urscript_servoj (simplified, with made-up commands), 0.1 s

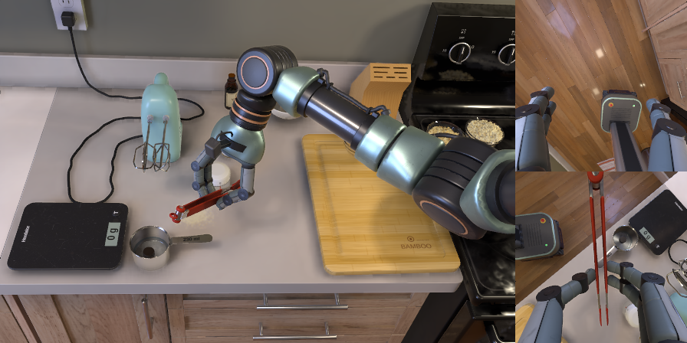R joints 25 31 68 52 -91 -3, 556 -394 149, 14 38 -92, 99 -14 10, 12, tips 0 -14 144, 12 14 145, -12 15 145. L joints 24 0 78 0 -101 90, 545 237 114, 0 0 -100, 0 -100 0, 126, tips 0 75 145, 12 -74 147, -12 -74 147. Torso joints 853. Camera 262 102 832, 28 -62 -73, -88 -47 6
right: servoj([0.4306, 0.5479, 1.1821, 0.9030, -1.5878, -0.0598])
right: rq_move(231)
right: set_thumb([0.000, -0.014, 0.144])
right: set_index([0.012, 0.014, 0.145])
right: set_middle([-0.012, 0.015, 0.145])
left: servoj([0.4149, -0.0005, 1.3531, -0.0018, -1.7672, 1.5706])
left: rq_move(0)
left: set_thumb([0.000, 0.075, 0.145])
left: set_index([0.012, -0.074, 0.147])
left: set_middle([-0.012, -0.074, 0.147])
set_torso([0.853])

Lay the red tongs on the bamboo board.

right: servoj([0.3683, 0.6064, 1.2395, 0.8554, -1.6275, -0.1548])
right: rq_move(255)
right: set_thumb([0.000, -0.008, 0.142])
right: set_index([0.012, 0.009, 0.143])
right: set_middle([-0.012, 0.010, 0.144])
